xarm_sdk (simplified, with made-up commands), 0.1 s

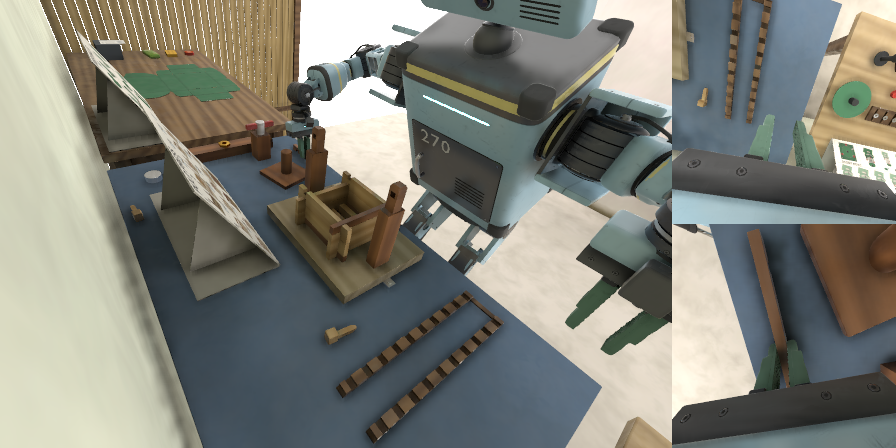R 206 -501 14, -1 20 -98, 100 -1 -1, 11. L 417 403 297, -1 1 -100, -2 100 1, 26. Base. Camera 776 359 567, -51 -57 -65, -80 59 11
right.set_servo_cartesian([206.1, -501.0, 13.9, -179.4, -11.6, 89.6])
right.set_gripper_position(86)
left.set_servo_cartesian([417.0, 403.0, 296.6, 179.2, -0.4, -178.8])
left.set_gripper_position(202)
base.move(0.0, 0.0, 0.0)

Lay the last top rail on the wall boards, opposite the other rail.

right.set_servo_cartesian([207.2, -499.0, 30.9, -179.1, -11.6, 89.4])
right.set_gripper_position(0)
left.set_servo_cartesian([417.0, 402.8, 296.8, 179.2, -0.4, -178.8])
base.move(0.2, -0.1, 0.0)
